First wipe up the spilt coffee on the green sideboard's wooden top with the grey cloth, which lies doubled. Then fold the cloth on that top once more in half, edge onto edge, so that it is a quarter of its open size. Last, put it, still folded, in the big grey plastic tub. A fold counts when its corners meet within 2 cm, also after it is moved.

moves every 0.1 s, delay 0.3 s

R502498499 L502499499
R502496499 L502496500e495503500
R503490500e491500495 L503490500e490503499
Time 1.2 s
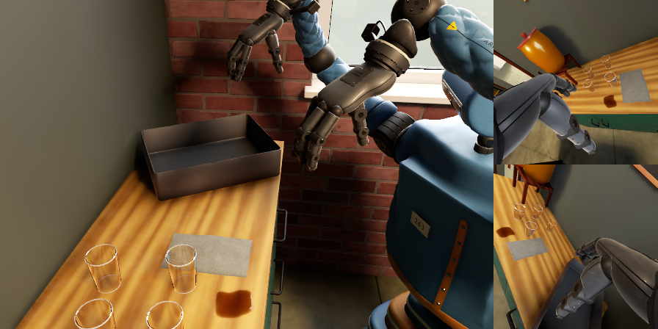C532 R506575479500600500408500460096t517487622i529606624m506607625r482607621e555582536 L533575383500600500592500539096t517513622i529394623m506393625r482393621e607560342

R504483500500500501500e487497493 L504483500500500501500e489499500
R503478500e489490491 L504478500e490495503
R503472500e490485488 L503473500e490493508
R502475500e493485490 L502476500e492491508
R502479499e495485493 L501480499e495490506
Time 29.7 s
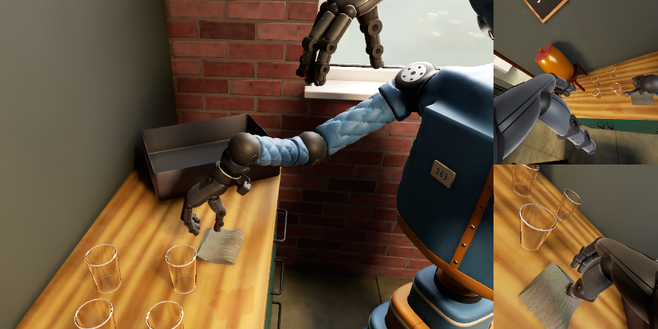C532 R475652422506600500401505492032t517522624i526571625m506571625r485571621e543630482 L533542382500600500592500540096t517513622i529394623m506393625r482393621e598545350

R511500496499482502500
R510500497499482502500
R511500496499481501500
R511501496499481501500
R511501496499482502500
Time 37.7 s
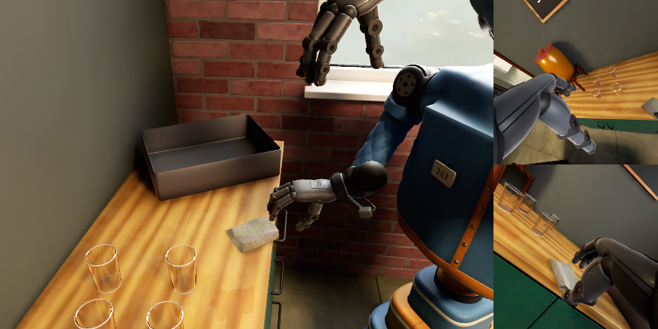C532 R523651429453588504412453506058t517509623i527583625m506584625r484584621e583664489 L533543382500600500592500540096t517513622i529394623m506393625r482393621e598545350

R501512500503508514500t500503500i500499500m500499500r500497500
R500513500503508514500t500507500i500497500m500498500r500498500
R500513500503508513500t499500500i500499500m500499500e502500500
R500512501503508513500t500504500i500496500m500497500e500500498
R500511501503507514500t500498500i500501500m500499500
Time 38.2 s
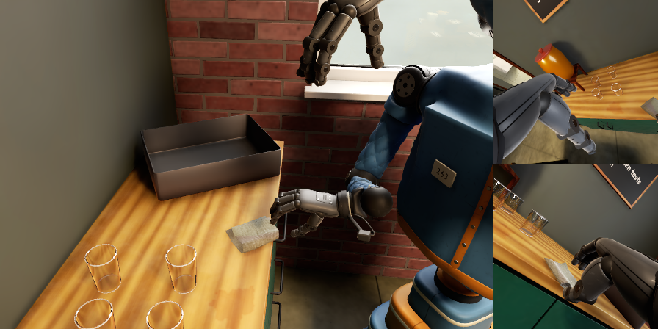C532 R522658429433573517429431515045t517517624i526578625m506579625r485579621e587665491 L533542382500600500592500540096t517513622i529394623m506393625r482393621e598545350

R501511500502506512500i500501500
R501508500502505509500i500501500
R501504500501503505500
hold
hold
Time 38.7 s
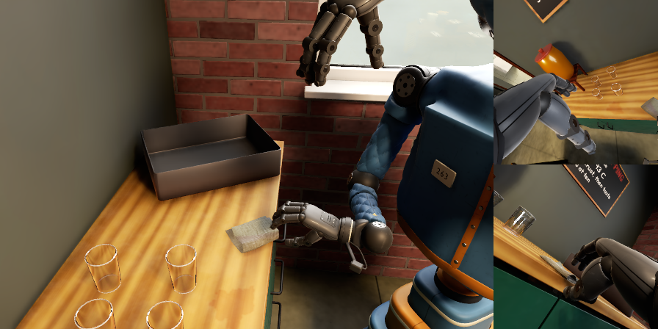C532 R521663430422557528446418518045t517516624i526578625m506578625r485578621e588665489 L533543382500600500592500540096t517513622i529394623m506393625r482393621e598545350

hold
hold
hold
R500499501
hold
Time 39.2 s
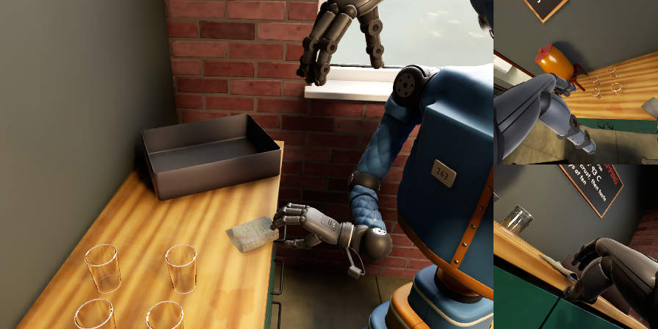C532 R521663430422556528448417519046t517516624i526578625m506578625r485578621e588665489 L533542382500600500592500540096t517513622i529394623m506393625r482393621e598545350

hold
hold
R494498501
R487498502
R488495502
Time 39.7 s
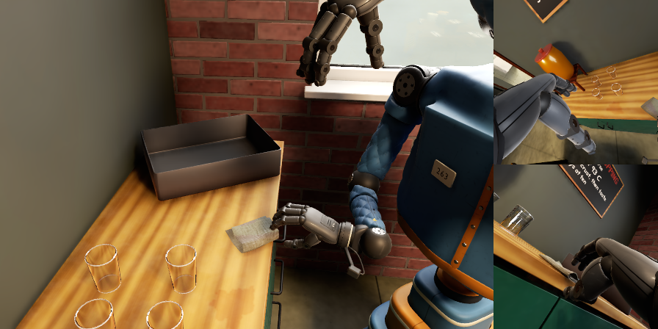C532 R521663430422556528448417519046t517516624i526578625m506578625r485578621e588665489 L533543382500600500592500540096t517513622i529394623m506393625r482393621e598545350

R492491501
R496488500
R499486500
R500487500
R498489499
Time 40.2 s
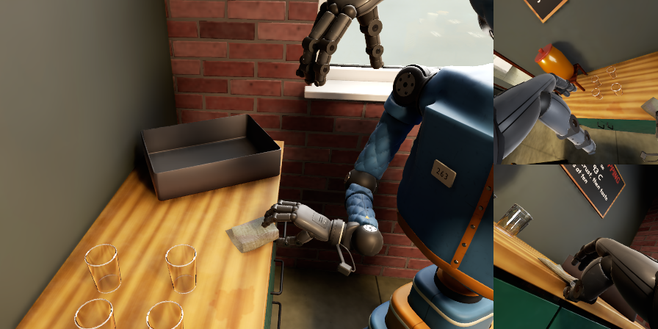C532 R515660431422556528448417519046t517516624i526578625m506578625r485578621e585664489 L533543382500600500592500540096t517513622i529394623m506393625r482393621e598545350

R495493498
R493496497
R493498498
R495498498
hold
